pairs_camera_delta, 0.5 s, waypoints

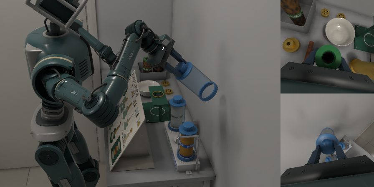R 139 -91 1244, 72 53 44, -37 84 -40, 43. L -71 -88 2038, 57 66 48, 12 51 -85, 57. Base. Camera 1070, -1 -85 -52

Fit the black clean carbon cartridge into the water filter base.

R: position x=+0 y=+0 z=+0 rotation rx=+0.0 ry=+0.1 rz=-0.2 grip=-11 | L: position x=+3 y=-18 z=-15 rotation rx=+0.0 ry=+0.6 rz=+0.4 grip=-10
